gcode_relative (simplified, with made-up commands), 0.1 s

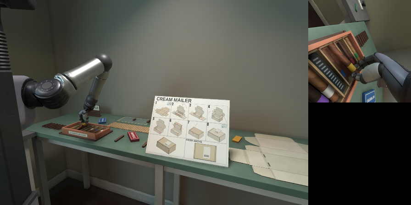R 485 -159 55, 19 -10 -98, 50 86 0, 12, tips 12 27 104, 20 51 105, 5 51 105, -8 35 49. Base. Camera -616 -473 411, 97 -14 -20, -14 -99 1

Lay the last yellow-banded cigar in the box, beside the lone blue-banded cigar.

G91 G1 X0.4 Y0.1 Z-1.4 A0.0 B0.0 C0.0 S9.1
M100 (thumb) 0.0 -3.0 0.5
M100 (index) 0.5 2.0 0.5
M100 (middle) 0.0 1.5 0.5
